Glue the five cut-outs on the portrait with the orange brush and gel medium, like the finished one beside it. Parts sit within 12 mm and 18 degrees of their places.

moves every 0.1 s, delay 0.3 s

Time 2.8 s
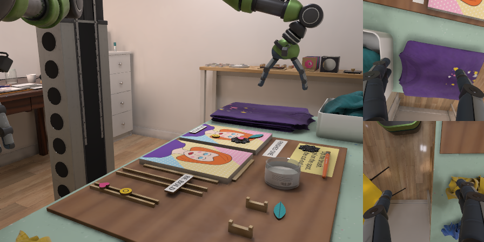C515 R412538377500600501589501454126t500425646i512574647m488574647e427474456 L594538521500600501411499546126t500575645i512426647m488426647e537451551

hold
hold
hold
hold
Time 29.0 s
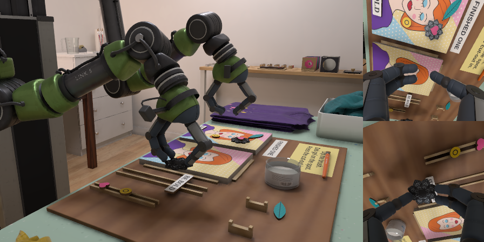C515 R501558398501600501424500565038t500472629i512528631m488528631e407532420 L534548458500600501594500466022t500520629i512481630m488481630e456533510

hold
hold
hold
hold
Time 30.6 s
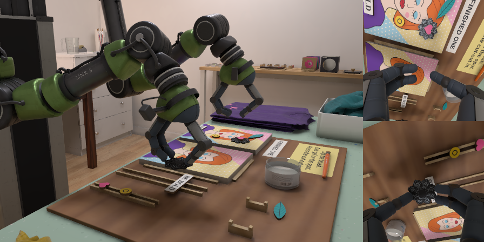C515 R501558399501600500424500565038t500472629i512528631m488528631e407532420 L543550457499600500594500466022t500520629i512481630m488481630e462532507

L563511476
Rt500510497m500491496 L564510476
L564510477
L561510478
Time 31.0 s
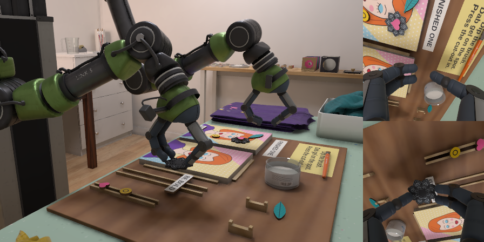C515 R502558399501600500424500565038t500472629i512528631m488528631e407532420 L566555448499600500594501466022t500520629i512481630m488481630e478526498

L555509479
L542506484
L529504489
L516502494
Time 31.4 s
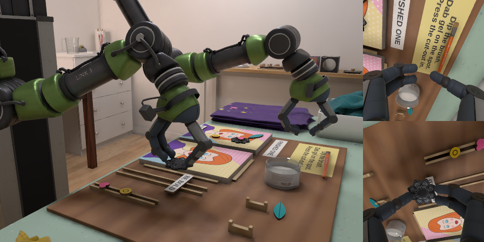C515 R502558399501600500424500565038t500472630i512527630m488527630e407532420 L584558441499600500594501466022t500520629i512481630m488481630e494515490

L507501497
L502499498
hold
hold
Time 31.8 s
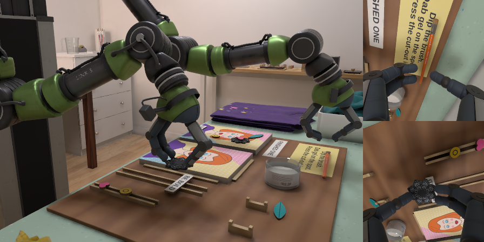C515 R501558399501600500424500565038t500472630i512527630m488527630e407532420 L592559438499600500594501466022t500520629i512481630m488481630e501510487

hold
L499504500500498499500t500501500i500498500m500498500
L499510500500495499500
L500519500500492500500t500501500
L500525499500490500500
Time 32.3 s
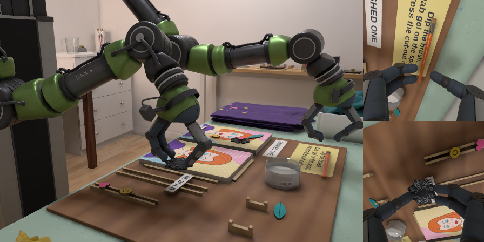C515 R502558399501600500424500565038t500472630i512527630m488527630e407532420 L593560438500600500594500467022t500520629i512481630m488481630e501509487

L500528499500492500500
L499527499500494500500
L499522500
L499517501
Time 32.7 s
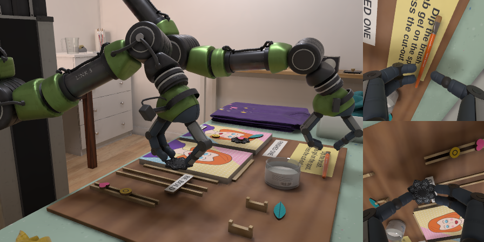C515 R502558399501600500424500565038t500472630i512527630m488527630e407532420 L593569437500600500597500477025t500521629i512479631m488479631e501509485

L499514501
L499512501
hold
Rt500511495i500493498m500492497 L499503500
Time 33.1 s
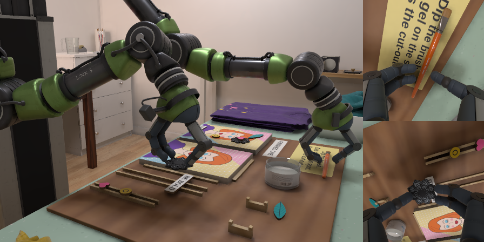C515 R502558399501600500424500565038t500472630i512527630m488527630e407532420 L593575437500600500598500478025t500521629i512479631m488479631e502508485

hold
hold
R501497499 L499500500t500496500i500504500m500504500
R502495498 L499501500t500495500i500505500m500505500
R503494498 Li500505500m500505500
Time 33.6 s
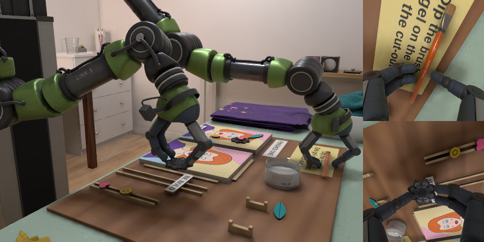C515 R501558399501600500424500565038t500472630i512527630m488527630e407532420 L593577437500600500598500478025t500521629i512479631m488479631e502508485

R503494498 Lt500496500i500505500m500505500
R502495498 Lt500496500i500505500m500505500
R501497499 Lt500496500i500505500m500505500
Lt500496501i500505500m500505500
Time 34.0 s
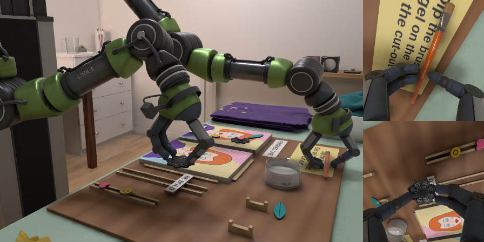C515 R503557399501600500424500565038t500472630i512527630m488527630e409532420 L593577437500600500598500478015t500517629i512485631m488485631e502507485

Lt500500501i500501500m500501500
Lt500497498i500502498m500502498
Lt500493495i500505497m500505497
Lt500491494i500506496m500506496
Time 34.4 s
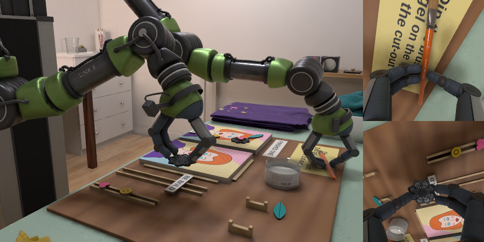C515 R503556398501600500424500565038t500472630i512527630m488527630e409532420 L593576437500600500598500478009t500514630i512489631m488489631e502507485

L498500501
L498498501i500506497m500506497
L498496501
L499493501
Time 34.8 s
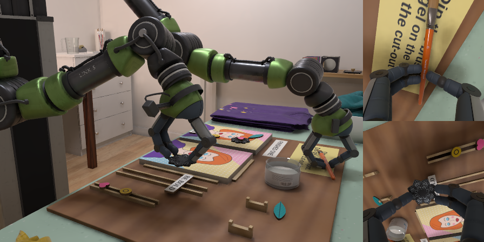C515 R503556398501600500424500565038t500472630i512527630m488527630e409532420 L593577437500600500598500478006t500513628i512489630m488489630e502508485

L499489500
L499480500
L499470500
L499463500
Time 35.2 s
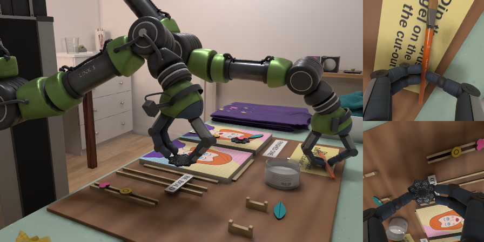C515 R503556398501600500424500565038t500472630i512527630m488527630e409532420 L593575437500600500598500478004t500511627i512490630m488490630e502508485

L498461498499499500500
L496465493496497501500
L493471487492495501500t500495498i500507497m500506497
L489476480487492502500
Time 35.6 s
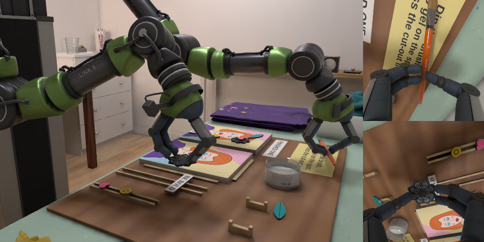C515 R503556398501600500424500565038t500472630i512527630m488527630e409532420 L593563437500600499598500479004t500511626i512490630m488490630e501509485

L486479474483490502500
L484481472481488503500
L483482472480488502500
L483482474480488501500
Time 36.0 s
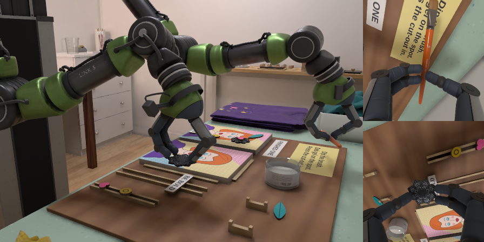C515 R503556398500600500424500565038t500472630i512527630m488527630e409532420 L590556431499599487599499487004t500511627i512490630m488490630e499510485

L482483475480488500500
L481483477480488500500
L481483478480487499500
L480484479480487498500
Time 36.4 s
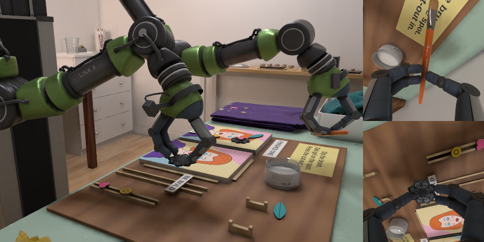C515 R503556398500600500424500565038t500472630i512527630m488527630e409532420 L585550421501593464600499501004t500511627i512490630m488490630e495514487

L480485479480487497500
L479486481480488497500
L478486482480488496500
L476487483481488495500
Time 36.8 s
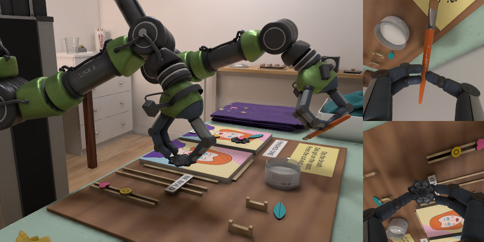C515 R503556398500600500424500565038t500472630i512527630m488527630e409532420 L579545413510583445599499516004t500511627i512490630m488490630e487520489

L475488484481488494500
L475489485483489494500
L477490487484490495500t500495498i500507495m500507496
L482493490488492496500
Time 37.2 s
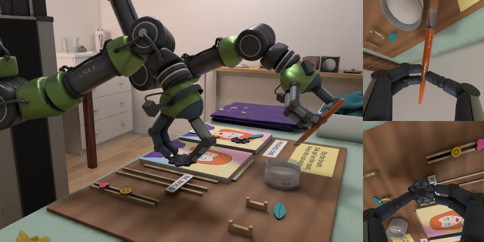C515 R503556398500600500424500565038t500472630i512527630m488527630e409532420 L572540407523568430595499530004t500511627i512490630m488490630e477525493

L487495494491495497500
L493497497495497498500
hold
hold
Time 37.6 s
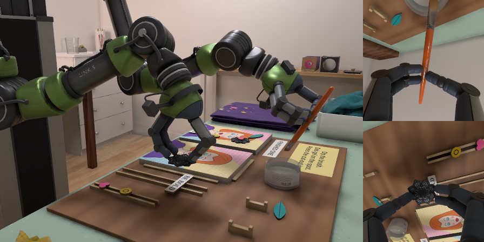C515 R503556398501600500424500565038t500472630i512527630m488527630e410532420 L565537403533555423592500540004t500511627i512490630m488490630e469528496

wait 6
L500506501t500492497i500510494m500509495
L500514500t500491496i500510493
L499523500m500510494
L498527500t500491496i500511493
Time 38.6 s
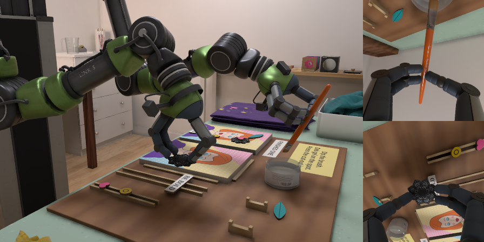C515 R503556398501600500424500565038t500472630i512527630m488527630e410532420 L565537402535553423591500541004t500511627i512490630m488490630e469529496

Rt500512494m500492498 L498527500
L499523500
L499515500
hold
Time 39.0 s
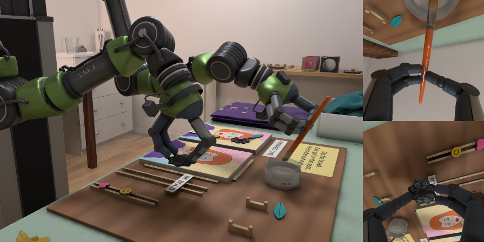C515 R503556398501600500424500565038t500472630i512527630m488527630e409532420 L565544402535553423591500541003t500511627i512490630m488490630e467529497

L499495500
L499486500
L499475500
L498469501
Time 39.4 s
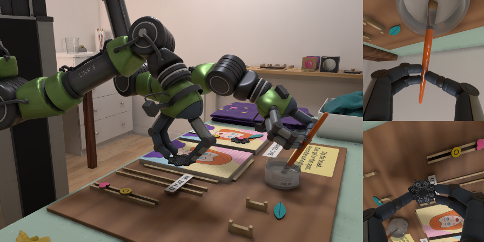C515 R503556398501600500424500565038t500473629i512528631m488528631e409532420 L565550402535553423591500541003t500511627i512490630m488490630e467529498

L494471504499499500500
L488477507499498499500
L479487512497497498500
L470494517496496498500
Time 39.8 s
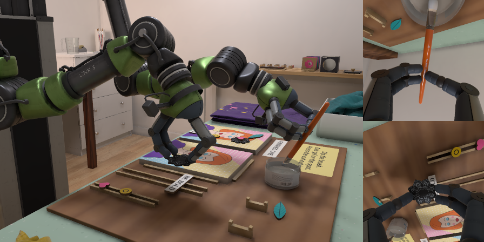C515 R503556398501600500424500565038t500473629i512528631m488528631e410532420 L565542402535553423591500541003t500511627i512490630m488490630e468529497

L460499524494494497500
L451501529493492496500
Rt500510495i500491497m500490496 L445503532492491495500
L444503532492491495500
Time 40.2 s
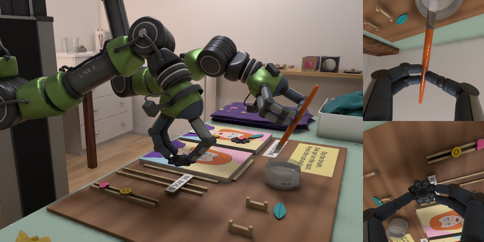C515 R503556398500600500424500565038t500473629i512528631m488528631e410532420 L556538407540549422589500545003t500511627i512490630m488490630e460532503

L448503530493492496500
L454502526494494496500t500492497i500512492m500511493
L464505520495495497500
L473509515496496498500
